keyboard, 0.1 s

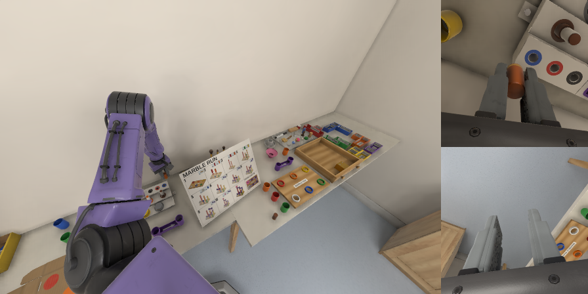R 488 337 23, -1 100 0, -91 -1 41, 33. L -310 666 505, 0 100 1, -70 1 -71, 20. Base. Head 35 42. Camera 774, 0 67 74, 100 0 0

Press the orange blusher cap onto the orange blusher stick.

L> a14 r2 s20 e3 x20
